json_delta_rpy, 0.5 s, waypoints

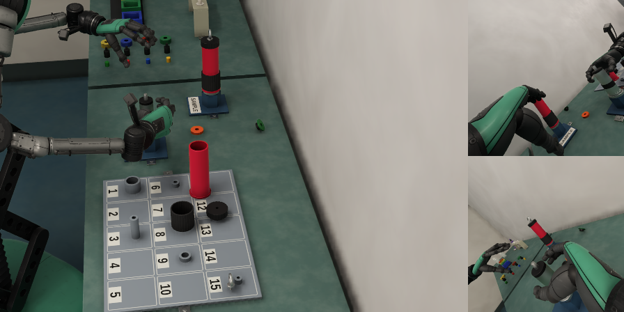R 309 -379 129, 49 84 -24, 86 -50 1, 54, tips 15 12 125, 24 81 126, 6 81 125, -10 40 66, -22 39 60. L 477 -207 159, 10 -71 -70, -9 70 -71, 96, tips 15 12 123, 21 -106 124, 4 -106 125, -12 -107 122, -28 -104 102. Base. Camera -990 -1535 1184, 68 46 -58, 56 -83 0

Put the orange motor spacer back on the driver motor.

{"right": {"position": {"x": -17.4, "y": -30.4, "z": 8.6}, "rotation": {"roll": 0.1, "pitch": 0.1, "yaw": 0.0}, "grip": 0.57, "thumb": {"thumb_x": 0.1, "thumb_y": -0.6, "thumb_z": 0.0}, "index": {"index_x": 0.0, "index_y": 0.2, "index_z": 0.0}, "middle": {"middle_x": 0.0, "middle_y": 0.1, "middle_z": 0.0}, "ring": {"ring_x": 0.0, "ring_y": 0.0, "ring_z": 0.1}, "little": {"little_x": 0.2, "little_y": 0.0, "little_z": 0.1}}, "left": {"position": {"x": -0.1, "y": 0.5, "z": 0.1}, "rotation": {"roll": 0.0, "pitch": 0.0, "yaw": 0.9}}, "base": {"forward": 0.1, "left": 0.1, "turn_left": 0.0}}
